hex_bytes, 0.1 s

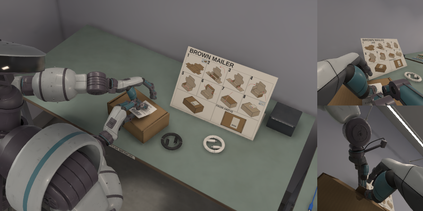R -71 1134 1056, 59 41 70, 25 -91 32, 23, tips 21 35 154, 30 79 155, 6 78 154. L -6 1144 1132, 61 77 -19, -62 31 -72, 35, tips 24 -31 153, 29 -87 154, 6 -87 154. Base. Camera 2053, 3 72 69, 100 -3 0

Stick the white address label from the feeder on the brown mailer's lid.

8007D97C5835807813D2B800800800800800800800800800800800800800800800A1B800800800800800800800800800800800800
